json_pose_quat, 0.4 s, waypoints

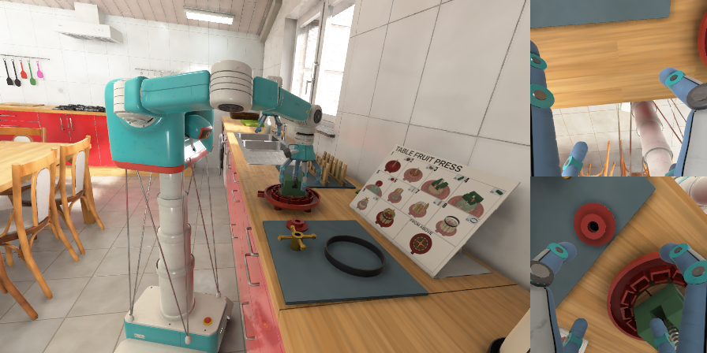R 523 -155 148, 0 0 -100, -18 98 0, 104, tips 0 -59 124, 58 0 123, 0 58 123, -58 0 123. L 374 244 241, -1 1 -100, 83 -55 -1, 102, tips 0 57 123, 90 0 114, 0 -57 123, -90 0 114. Base. Camera 478 -940 416, -8 94 -32, 99 11 8
{"right": {"position": [0.523, -0.155, 0.148], "rotation": [0.002, -0.093, 0.996, 0.002], "gripper": 0.104, "thumb": [0.000, -0.059, 0.124], "index": [0.058, 0.000, 0.123], "middle": [0.000, 0.058, 0.123], "ring": [-0.058, 0.000, 0.123]}, "left": {"position": [0.374, 0.244, 0.241], "rotation": [0.006, -0.881, -0.473, 0.001], "gripper": 0.102, "thumb": [0.000, 0.057, 0.123], "index": [0.090, 0.000, 0.114], "middle": [0.000, -0.057, 0.123], "ring": [-0.090, 0.000, 0.114]}, "base": [0.000, 0.000, 0.000]}

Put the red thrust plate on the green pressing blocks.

{"right": {"position": [0.530, -0.210, 0.072], "rotation": [0.004, -0.128, 0.992, 0.001], "gripper": 0.085, "thumb": [0.000, -0.049, 0.124], "index": [0.046, 0.000, 0.123], "middle": [0.000, 0.047, 0.123], "ring": [-0.046, 0.000, 0.123]}, "left": {"thumb": [0.000, 0.058, 0.123], "index": [0.094, 0.000, 0.111], "middle": [0.000, -0.058, 0.123], "ring": [-0.094, 0.000, 0.110]}}
